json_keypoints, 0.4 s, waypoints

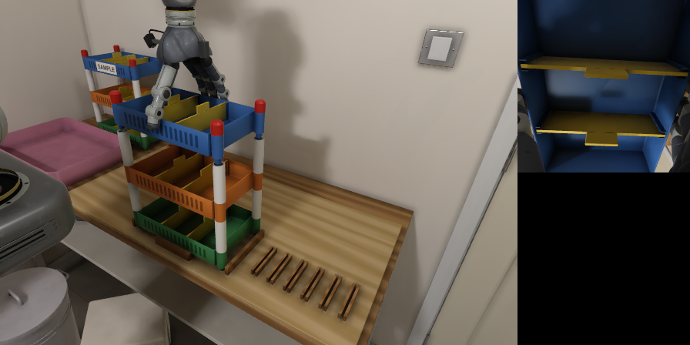R 468 -56 1171, 1 1 -100, 100 1 1, 152, tips 0 -103 170, 30 100 172, 0 100 172, -30 100 172. Camera -60 -571 1422, 74 45 -50, 53 -85 3
{"arm": {"points": [466.8, -57.6, 1291.4, 381.8, -56.9, 1170.6, 554.1, -55.3, 1172.3], "thumb": [0.0, -102.7, 169.6], "index": [30.3, 99.9, 171.8], "middle": [0.0, 100.0, 172.3], "ring": [-30.3, 99.9, 172.4]}}

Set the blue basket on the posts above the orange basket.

{"arm": {"points": [466.8, -57.8, 1282.3, 382.1, -57.1, 1161.3, 554.3, -55.5, 1163.3], "thumb": [0.0, -84.7, 178.0], "index": [30.3, 92.2, 175.1], "middle": [0.0, 89.6, 176.5], "ring": [-30.3, 88.3, 177.6]}}
